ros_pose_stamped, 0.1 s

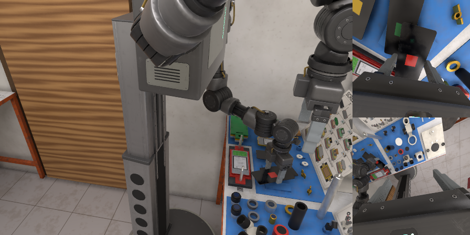R 380 -240 481, 0 0 -100, 0 -100 0, 110. L 392 98 53, 0 -1 -100, 54 -84 1, 71. Base. Camera 267 -738 775, -28 80 -53, 94 34 1
right_pose: {position: {x: 0.3800, y: -0.2404, z: 0.4805}, orientation: {x: 1.000, y: 0.000, z: 0.000, w: 0.000}}
right_gripper: {position: 0.1100}
left_pose: {position: {x: 0.3920, y: 0.0976, z: 0.0526}, orientation: {x: 0.959, y: 0.283, z: -0.001, w: 0.003}}
left_gripper: {position: 0.0714}
base: {forward: 0.0000, left: 0.0000, turn_left: 0.000}

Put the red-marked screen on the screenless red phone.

right_pose: {position: {x: 0.3802, y: -0.2403, z: 0.4807}, orientation: {x: 1.000, y: 0.000, z: 0.000, w: 0.000}}
left_pose: {position: {x: 0.3625, y: 0.1234, z: 0.0575}, orientation: {x: 0.908, y: 0.418, z: -0.001, w: -0.003}}
left_gripper: {position: 0.0626}
